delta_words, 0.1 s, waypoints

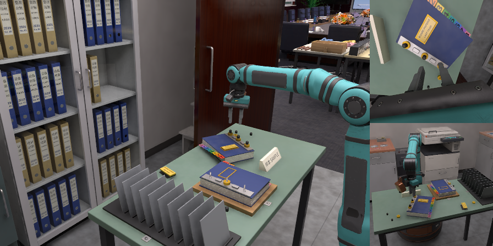R 236 555 1384, 0 100 0, -95 0 32, 35. Base. Camera 695, 0 38 93, 100 0 0

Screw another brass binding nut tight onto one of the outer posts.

R right 22 down 53 away 103 ccw 19 B500500500
